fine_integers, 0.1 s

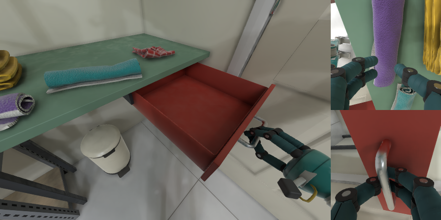R 273 -307 772, 97 5 -25, 25 1 97, 0, tips 0 -5 145, 12 3 146, -12 4 147. L 421 317 998, 10 1 -99, 98 17 10, 25, tips 0 22 145, 12 -20 146, -12 -20 147. Base. Head -18 45. Camera 186 -25 1039, 67 -22 -71, -31 -95 0
27308,-30659,77194,13699,14328,11114,0,0,-467,14473,1151,317,14565,-1152,387,14689,42056,31717,99767,19792,23509,1159,2459,0,2159,14542,1151,-1988,14618,-1152,-2032,14653,0,0,0,-3155,7849

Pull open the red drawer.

26709,-30893,77195,13741,14246,11069,0,0,-154,14362,1151,183,14509,-1152,-87,14437,42028,31718,99793,19788,23506,1165,2432,0,2107,14535,1151,-2000,14613,-1152,-2089,14648,10,-3,0,-3153,7846
